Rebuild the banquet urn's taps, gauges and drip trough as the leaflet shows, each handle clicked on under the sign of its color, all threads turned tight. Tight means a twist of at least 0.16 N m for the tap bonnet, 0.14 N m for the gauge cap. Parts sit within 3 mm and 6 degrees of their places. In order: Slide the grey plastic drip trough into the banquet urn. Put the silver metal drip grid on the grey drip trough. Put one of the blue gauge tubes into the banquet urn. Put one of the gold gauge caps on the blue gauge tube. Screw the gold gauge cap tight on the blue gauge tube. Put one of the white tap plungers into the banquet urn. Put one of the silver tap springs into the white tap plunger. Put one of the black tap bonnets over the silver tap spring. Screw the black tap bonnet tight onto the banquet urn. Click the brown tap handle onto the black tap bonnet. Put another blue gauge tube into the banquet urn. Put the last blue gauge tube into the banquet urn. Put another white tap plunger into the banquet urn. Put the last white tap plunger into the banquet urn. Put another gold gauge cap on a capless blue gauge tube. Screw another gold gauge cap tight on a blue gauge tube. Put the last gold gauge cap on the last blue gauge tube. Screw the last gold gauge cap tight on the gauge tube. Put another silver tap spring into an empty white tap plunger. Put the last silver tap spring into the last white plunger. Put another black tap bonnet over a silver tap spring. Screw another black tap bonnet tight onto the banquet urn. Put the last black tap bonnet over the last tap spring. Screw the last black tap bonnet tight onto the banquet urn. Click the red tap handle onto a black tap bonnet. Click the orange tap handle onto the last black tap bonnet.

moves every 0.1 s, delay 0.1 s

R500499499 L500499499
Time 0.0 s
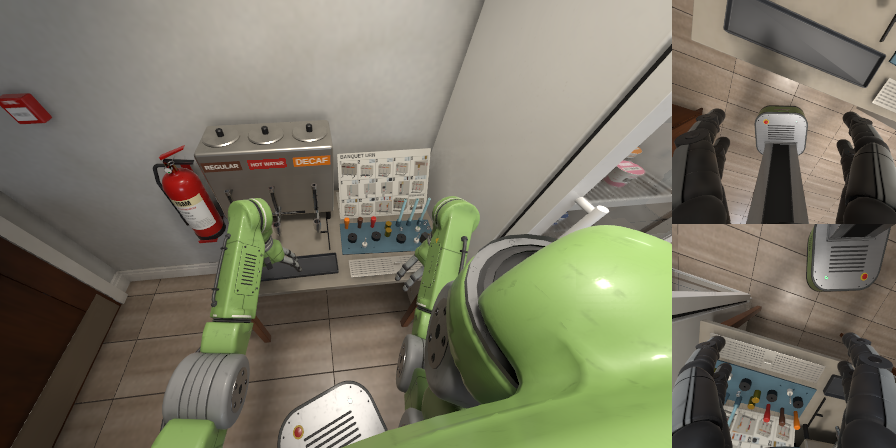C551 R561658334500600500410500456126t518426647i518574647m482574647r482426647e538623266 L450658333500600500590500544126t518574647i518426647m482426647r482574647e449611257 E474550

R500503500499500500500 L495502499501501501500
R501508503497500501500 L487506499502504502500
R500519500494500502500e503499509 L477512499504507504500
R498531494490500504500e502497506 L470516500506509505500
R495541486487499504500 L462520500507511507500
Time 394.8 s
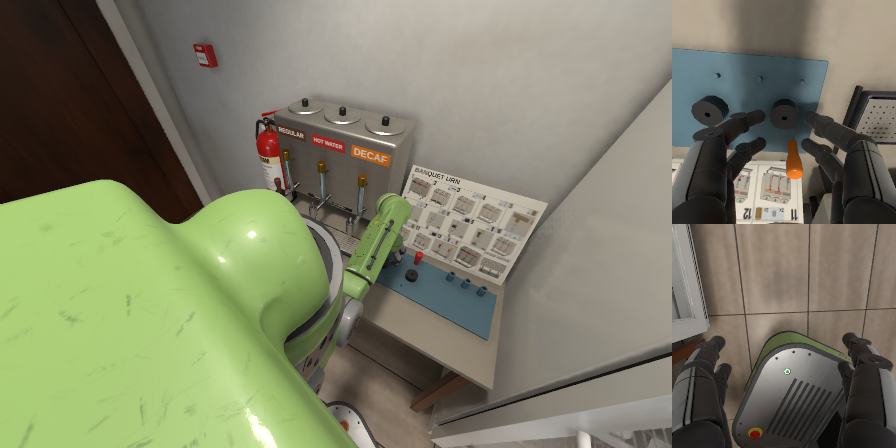C546 R570764203506599486449491415126t518426647i518574647m482574647r482426647e530638189 L540668375508599514414500551042t519529647i518471647m482471647r482529647e496622300 E558546

hold
L499506499t500497499i500504499m500504499r500496499
L500513499t500493498i500509498m500510498r500491498
L500517499499500500500t500498499i500503499m500503499r500497499
L500516499t500501501i500498501m500498501r500502501
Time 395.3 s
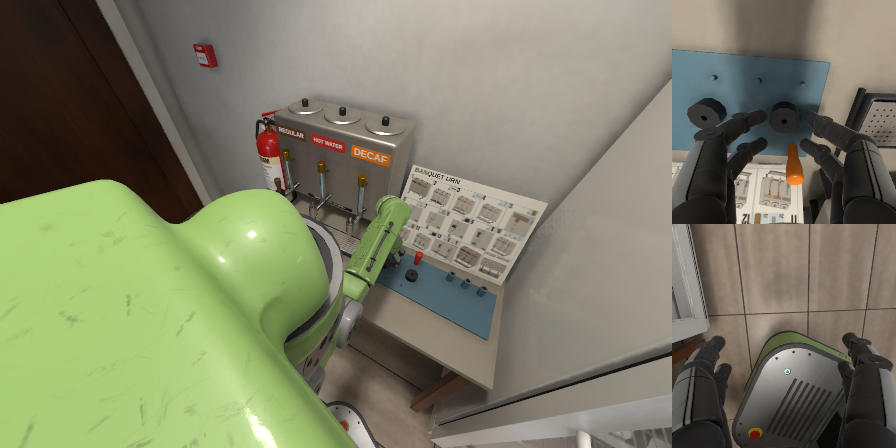C546 R570764203506599486449491415126t518426647i518574647m482574647r482426647e530638189 L540670375508599514414500550036t519526646i518475646m482474646r482526646e496623300 E558546

L499513499m500495501
L499508499i500497501
L499503500m500499500r500501500
hold
hold
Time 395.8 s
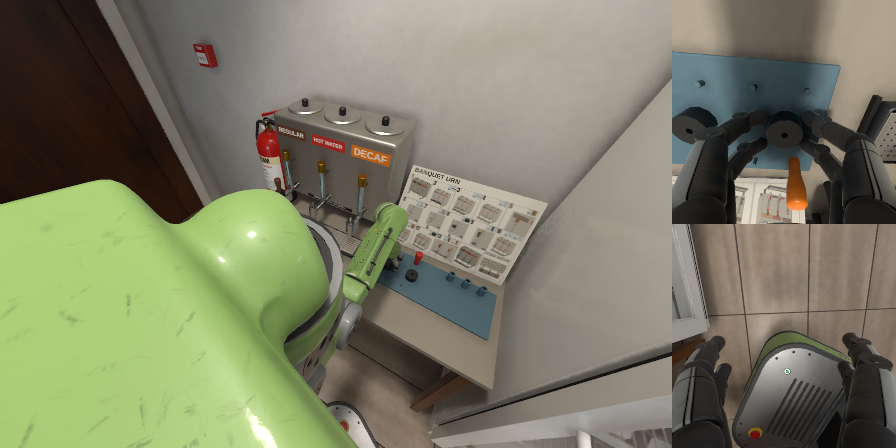C546 R570764203506599486449491415126t518426647i518574647m482574647r482426647e530638189 L540676375508599513414500551038t519527647i518473647m482473647r482527647e496625300 E558546

Lt500496500i500503500m500503500r500497500
Lt500494500i500505500m500509500r500491500
Lt500494500i500505500m500505500r500490500
Lt500494500i500505500m500505500r500495500
Lt500495500i500505500m500505500r500496500
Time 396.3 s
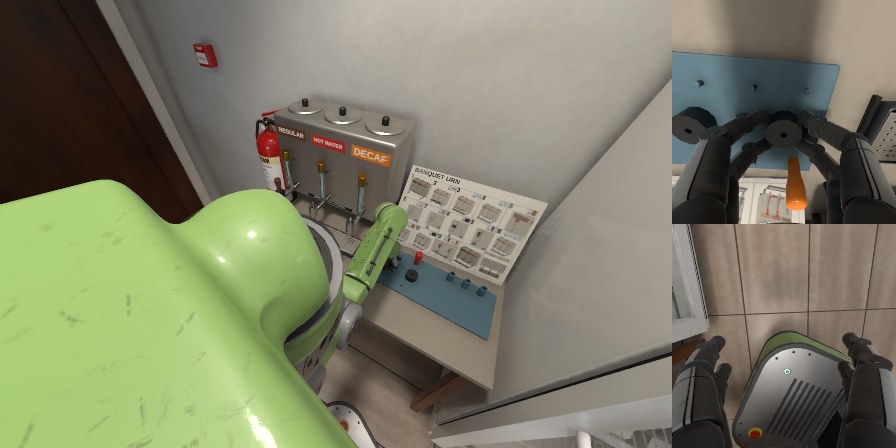C546 R570764203506599486449491415126t518426647i518574647m482574647r482426647e530638189 L539676375508599513414500551028t519521647i518477647m482478647r482520647e496625300 E558546

Lt500498500i500501500m500502500r500499500
Lt500494497i500508497m500508497r500491497
L500500499t500489495i500516494m500515494r500484494
L500499499t500487495i500519493m500518493r500481493
L500493499t500487495i500520493m500518493r500482493
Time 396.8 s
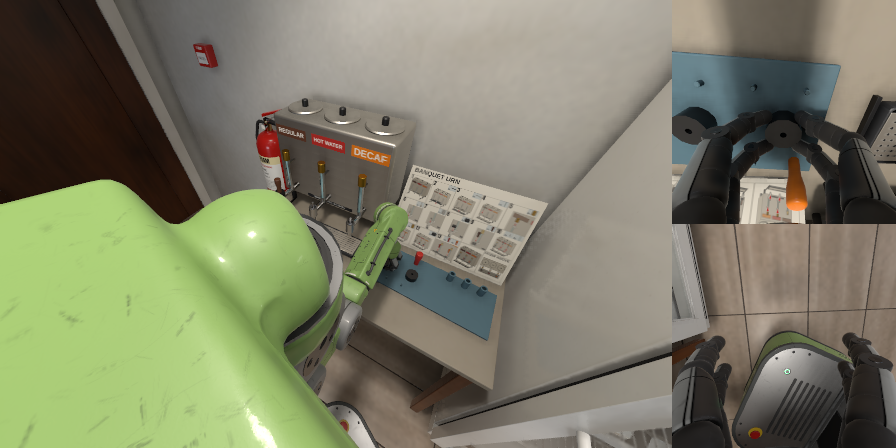C546 R570764203506599486449491415126t518426647i518574647m482574647r482426647e530638189 L540676375508599513414500551023t519519646i518479646m482482646r482517646e496625300 E558546

L499487499i500520492
L499481499t499487495m500516494
L499480499
L500482500
L500487500
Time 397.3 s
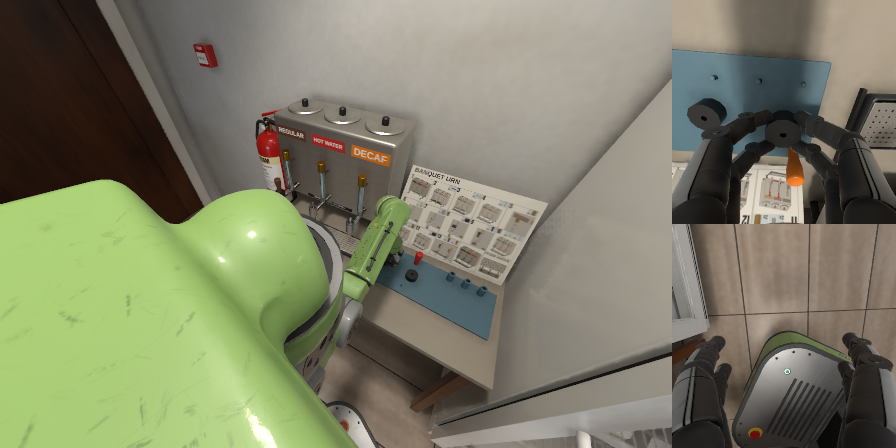C546 R570764203506599486449491415126t518426647i518574647m482574647r482426647e530638189 L540669374508599513414500551023t519518646i518480646m482483646r482516646e496623300 E558546

L500492499
hold
L499499499
hold
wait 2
L492493500501500500500
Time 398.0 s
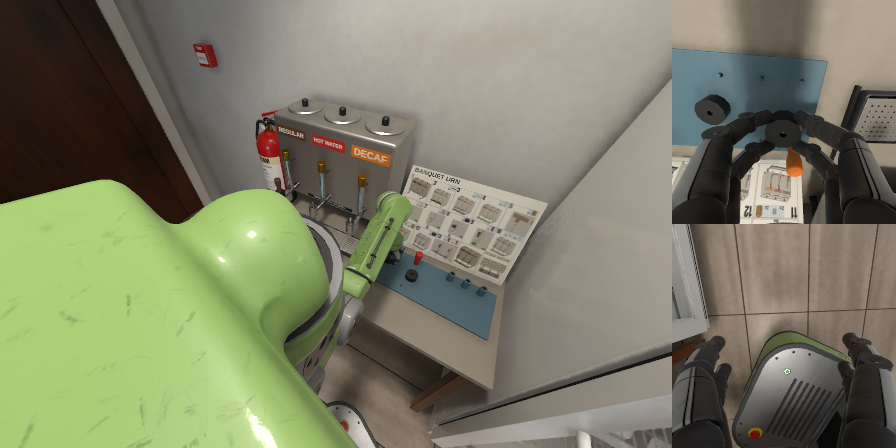C546 R570764203506599486449491415126t518426647i518574647m482574647r482426647e530638189 L540667374508599513414500551023t519518646i518480646m482483646r482516646e497621301 E558546

L484487500502500500500
L475481501503500500500
L469476502504499499500
L462472502506499499500
L457470503507499500500
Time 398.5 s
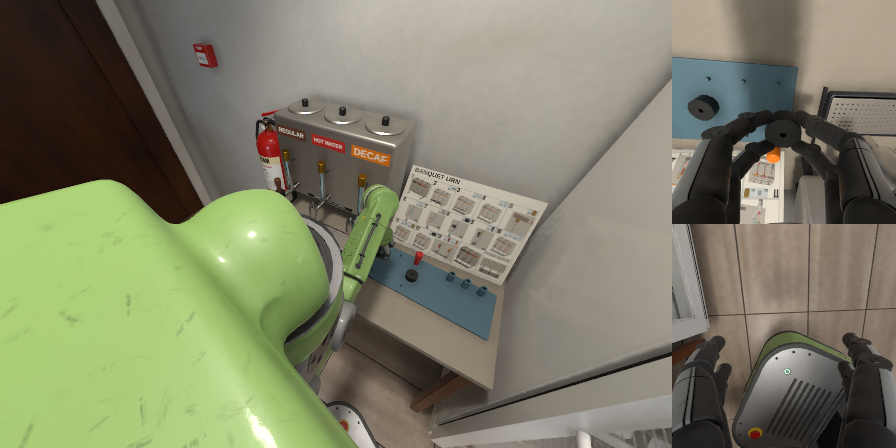C546 R570764203506599486449491415126t518426647i518574647m482574647r482426647e530638189 L528658375509598519413499550023t519518646i518480646m482483646r482516646e493620298 E558546

L454470505507500500500
L453471509507500500500
L455475517505500500500
L457479525504499500500
L460482533
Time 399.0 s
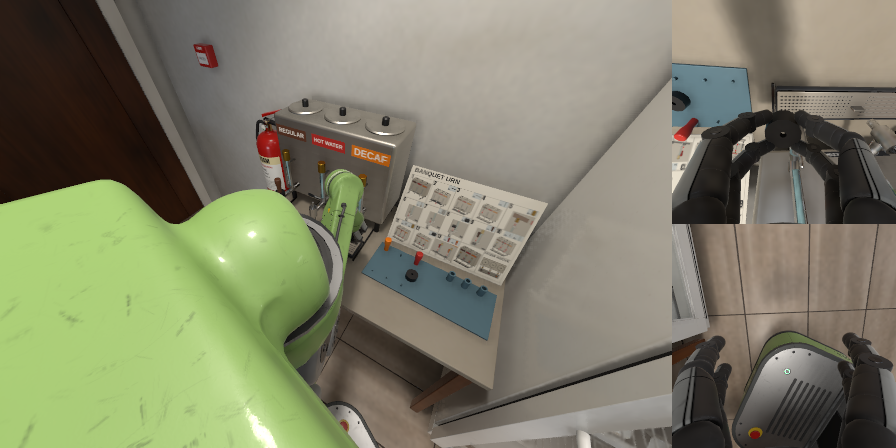C546 R570764204506599486449491415126t518426647i518574647m482574647r482426647e530638189 L505644381510595529413494549023t519518646i518480646m482483646r482516646e486619294 E558546

L463484537
L465483541499500501500
L467483542497501501500
L469484541495500501500
L470486538494500501500
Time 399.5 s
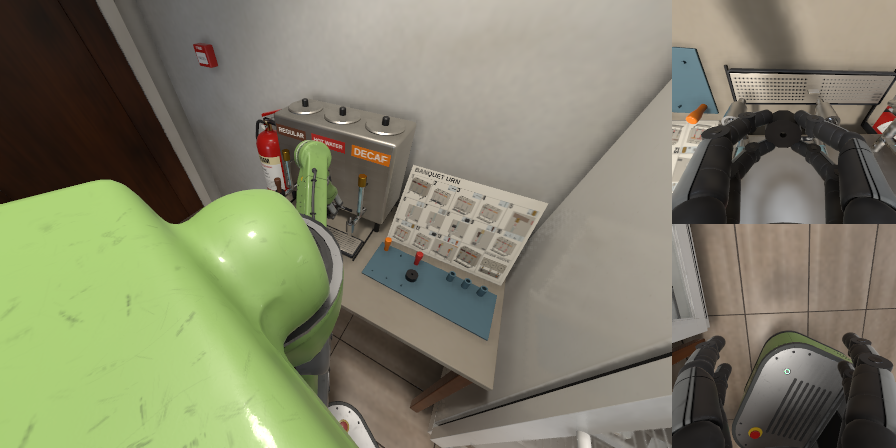C546 R570764203506599486449491415126t518426647i518574647m482574647r482426647e530638189 L486636401510596527413495550023t519518646i518480646m482483646r482516646e482610312 E558546

L473491532493500501500
L478497525493500501500
L485502517495500500500
L491504509497500500500
L496504503
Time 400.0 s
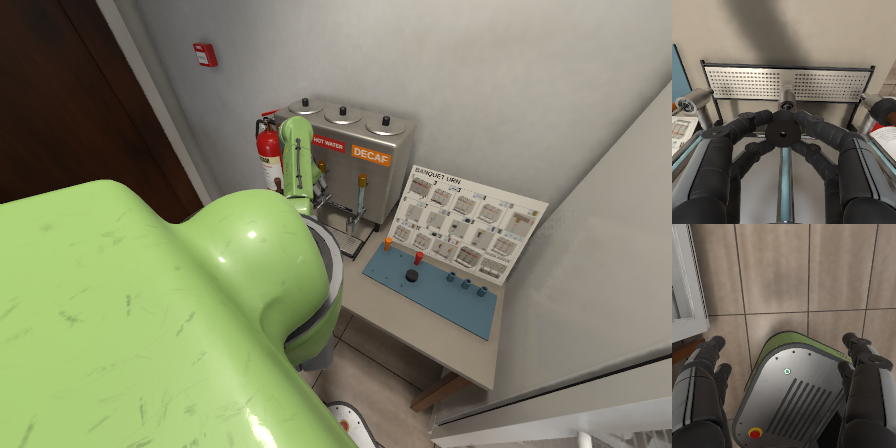C546 R570764203506599486449491415126t518426647i518574647m482574647r482426647e530638188 L475634414510598514414501550023t519518646i518480646m482483646r482516646e476597332 E558546

Le499506505
L500499499
hold
L500500499
L500505499
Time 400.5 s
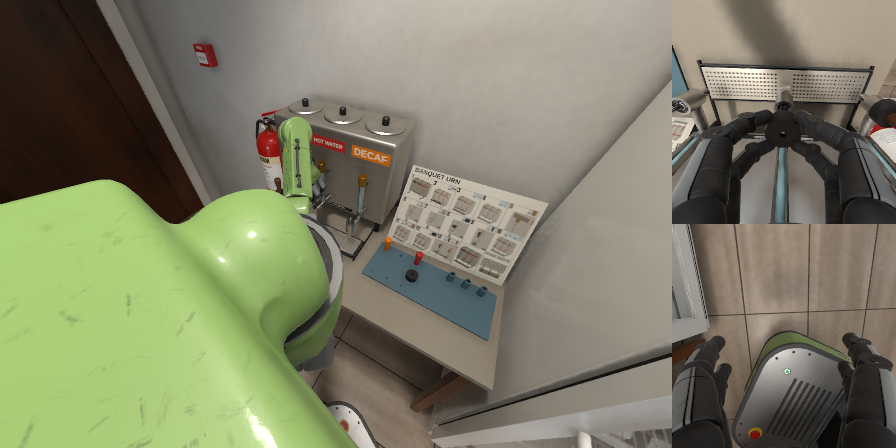C546 R570764203506599486449491415126t518426647i518574647m482574647r482426647e530638189 L474635415510599514414501550023t519518646i518480646m482483646r482516646e476597334 E558546

L500509499
L500511499
L500510499
L500509498
L500509498
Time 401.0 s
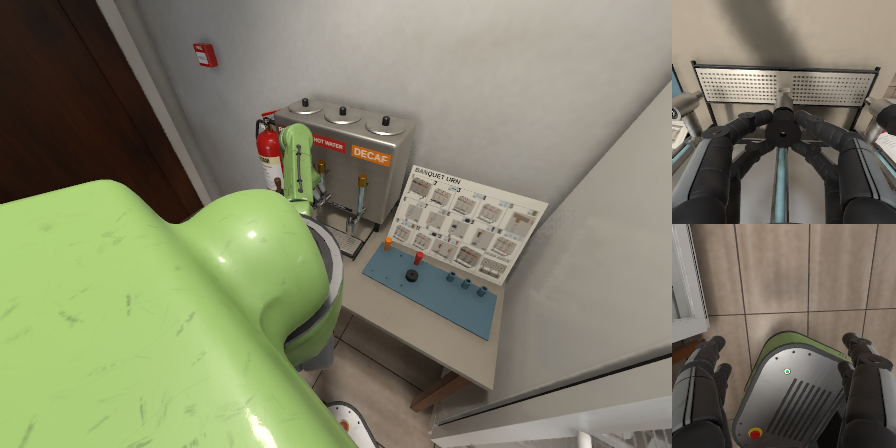C546 R570764203506599486449491415126t518426647i518574647m482574647r482426647e530638189 L474640416510599514414501550023t519518646i518480646m482483646r482516646e476600333 E558546

L500509498
L500508499
L500507499
L500506499
L500504499
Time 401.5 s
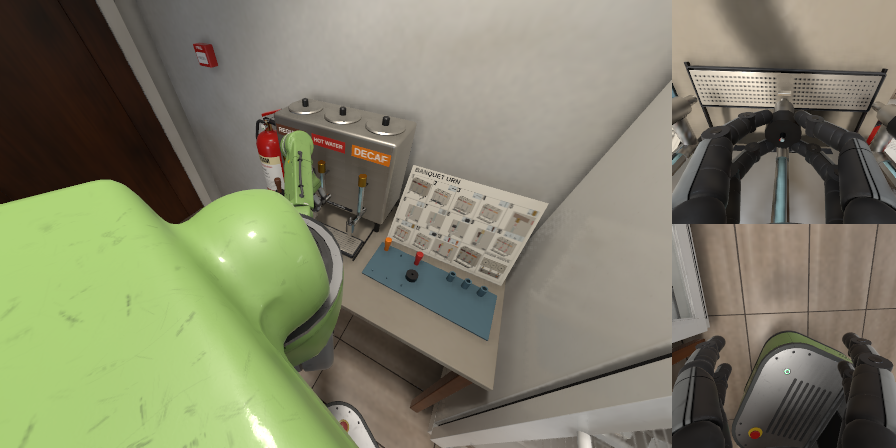C546 R570764203506599486449491415126t518426647i518574647m482574647r482426647e530638189 L474645415510599514414501550023t519518646i518480646m482483646r482516646e476603332 E558546

hold
hold
L500501498501502500500t499488496i500518493m501513495r500486494
L500501497502507501500t499489496i501517494m501512496r501487495
L500501497503524504500t499490496i501516494m501511496r501488495
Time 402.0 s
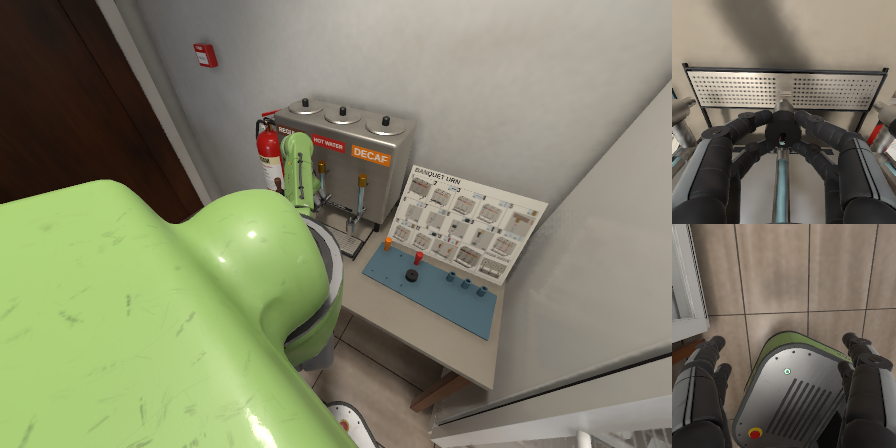C546 R570764203506599486449491415126t518426647i518574647m482574647r482426647e530638189 L474645415510598515415500552023t519518646i518480646m482483646r482516646e476604332 E558546

L500501498504541507500m501510497
L500501498505550508500i501515494m501509497
L500501498505552508500m501510497r501486495
L499501498505553508500t500487495i500516494r500485494
L499501499505552508500t500489496i500512496m500508498r500487495
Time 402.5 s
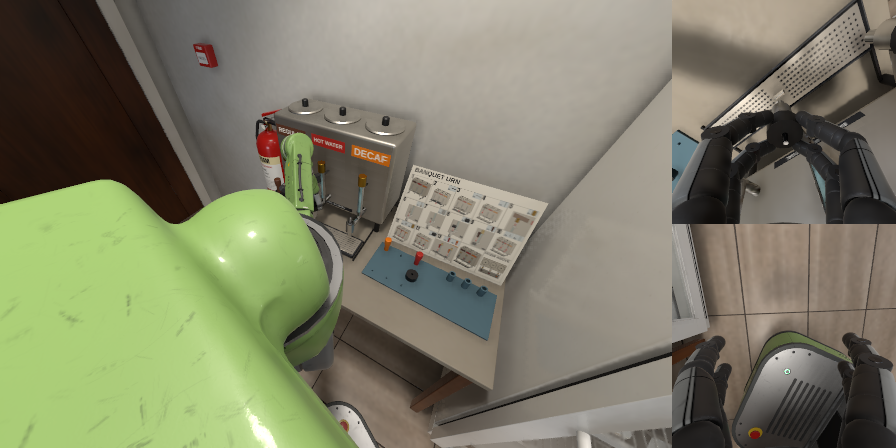C546 R570764203506599486449491415126t518426647i518574647m482574647r482426647e530638189 L474645415510598515474488596023t519520647i518481645m482484645r482517646e476607333 E558546

L499501499505546508500t500496499i500504499m500503500r500495499
L499500499505539507500t499500500i500499500m500499500r500501500
L499501499504529505500t499501500i500499500r500501500
L499501499502516503500t500502500i500499500m500498501r500502500
L499501500499487498500t500502500i500498500m500497501r500502500
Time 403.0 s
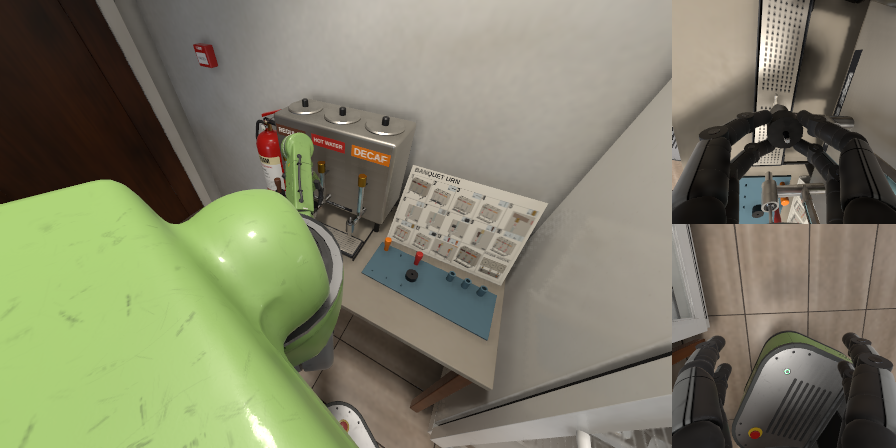C546 R570764203506599486449491415126t518426647i518574647m482574647r482426647e530638189 L474645415509599514542483589027t519522647i518479645m482483644r482519646e476609334 E558546

L499501500496459494500t500504499i500496500m500495501r500504500
L499501499495444492500i500496500m500496500r500504499
L500499499495441492500i500499500m500497500
L500498498495440491500i500501500m500499500r500502500
L500498498495441491500
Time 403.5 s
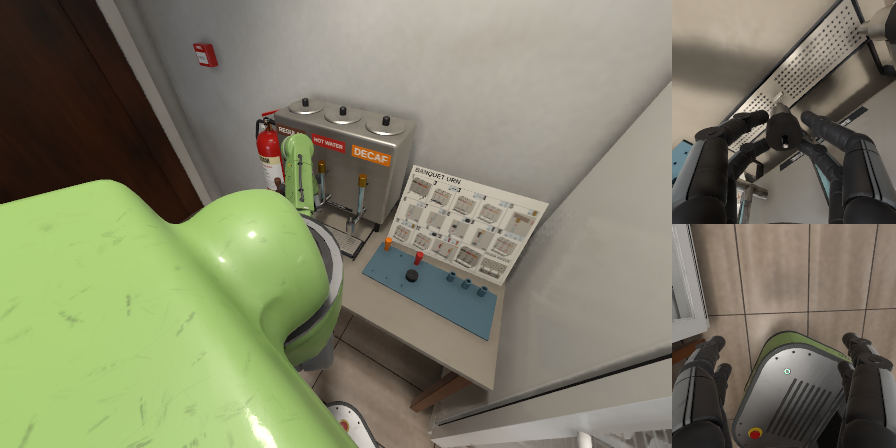C546 R570764203506599486449491415126t518426647i518574647m482574647r482426647e530638188 L474646415509598515464490593034t519526646i518475646m482477645r482523646e476607332 E558546

L500498499495441491500i500500501m500499501r500502501
L500499499494441491500i500499501m500498501
L500499499494441491500i500498501m500498501
L499499499494440491500r500501500
L500499499495441491500m500499500
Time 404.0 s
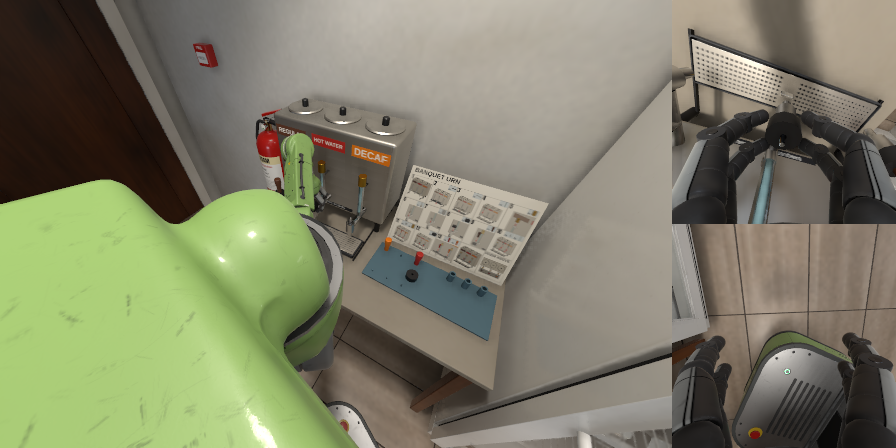C546 R570764203506599486449491415126t518426647i518574647m482574647r482426647e530638189 L474646415509598515401507513035t519526646i518475647m482475646r482525647e476602331 E558546

L500499498495441491500m500499500
L500499498495441491500
L500498499494441491500
L500498499494441491500
L500498499495442491500t500498500i500503500m500502500r500497500
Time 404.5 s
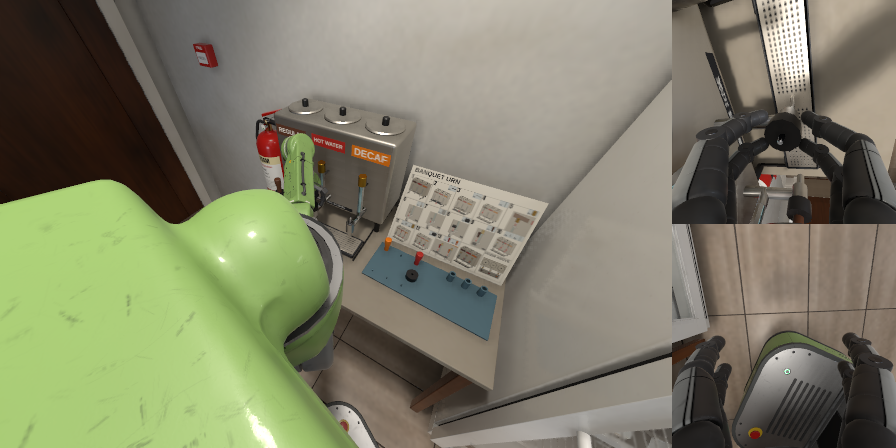C546 R570764203506599486449491415126t518426647i518574647m482574647r482426647e530638189 L474646415508599515443517419035t519526646i518474647m482475646r482526647e476596330 E558546

L500500498496447492500t500496500i500505500m500504500r500495500
L499499498496456493500i500505500m500504500r500495500
L500499499497468495500t500496500i500505500m500504500r500495500
L499498499498482497500t500496500i500501500m500504500r500496500
L500499499502512502500i500499500m500504500r500499500
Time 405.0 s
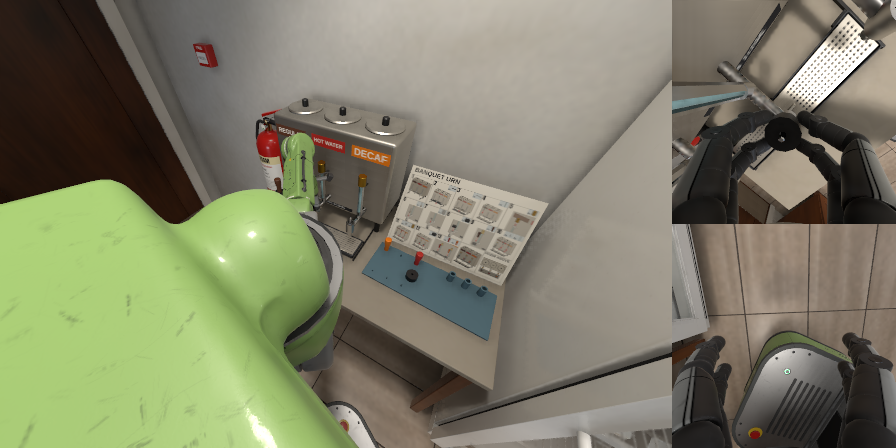C546 R570764203506599486449491415126t518426647i518574647m482574647r482426647e530638189 L474646415508599515519513403026t519521646i518479647m482478646r482521647e477591329 E558546

L500499499504541506500t500497499i500507498m500506498r500493498
L500499499506557509500t500493498i500516495m500512496r500485495
L500499499506560509500t500489496i500520493m500518493r500479492
L500499499506559509500i500519493m500518493r500480492
L500499499506559509500
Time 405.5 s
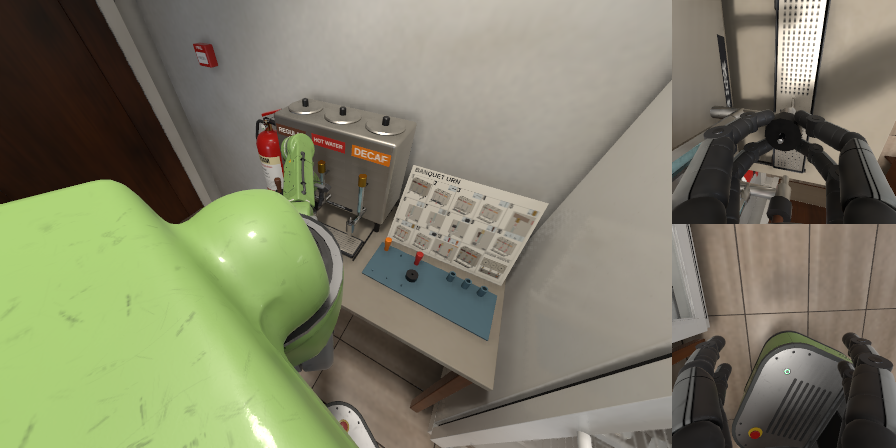C546 R570764203506599486449491415126t518426647i518574647m482574647r482426647e530638189 L474646415509598515443518420020t519518645i518482646m482482646r482519647e477594329 E558546

L500499498506559509500i500517494m500516494
L500499499506559509500t499492497i500516494m500515494
L500499499506560510500
L499499498507559510500
L499499499507559509500
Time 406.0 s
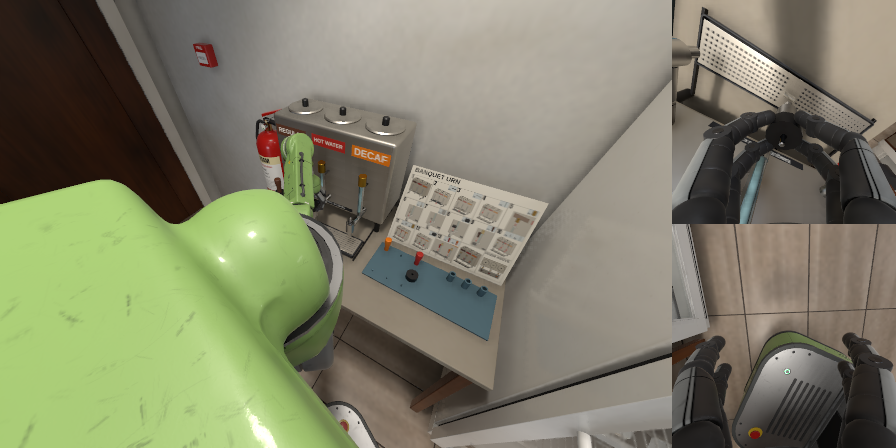C546 R570764203506599486449491415126t518426647i518574647m482574647r482426647e530638189 L474646415509599514401507513019t519518645i518483645m482482646r482519647e476599331 E558546

L499499499507559509500t499490496m500516493r500479490
L499499499507559509500
L499499499507559509500
L499499500507559509500t499491497i500512497m500512495r500481492
L500499500507559508500t500493497i500510497m500510496r500484493
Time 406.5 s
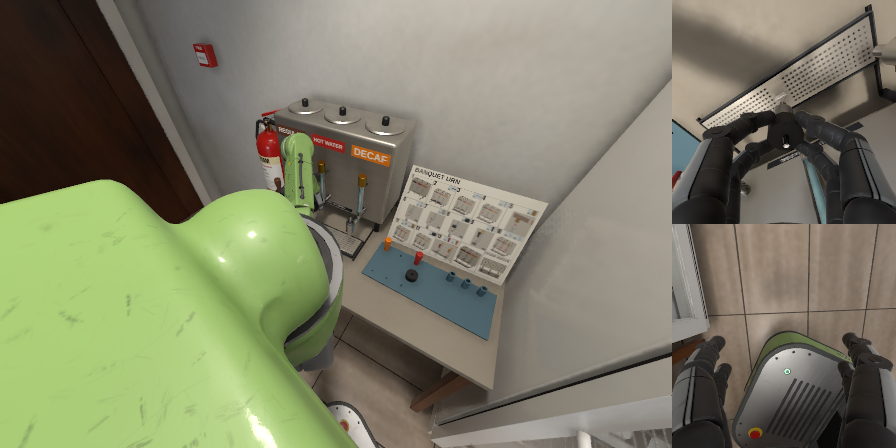C546 R570764203506599486449491415126t518426647i518574647m482574647r482426647e530638189 L474646415509599513465491593020t519519645i518483644m482483645r482519647e476603332 E558546

L500499500507553507500t500497499i500504499m500503499r500494498
L500499500507544506500t500500499i500499500m500499501r500501500
L500499499505532505500t500501500m500499501
L500500499503518503500t500502500i500499500m500499501r500502500
L500500499500488498500t500503500i500498500m500498500r500502500
